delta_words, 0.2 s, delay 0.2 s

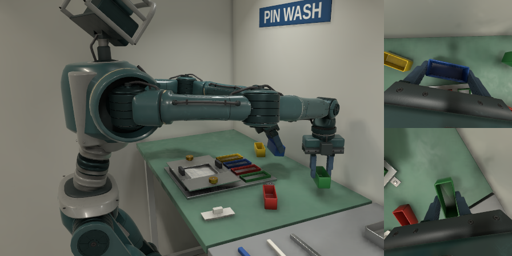R 385 418 917, 1 100 1, 99 -1 -11, 35. L 297 389 1121, 42 91 8, 10 4 -99, 89. Base. Camera 484, -1 27 96, 100 4 0

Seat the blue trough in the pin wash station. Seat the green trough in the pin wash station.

R left 66 up 31 away 38 cw 22 close 35 L left 48 up 4 away 9 tipnear 2 cw 26 tipleft 4 close 10 B500500500
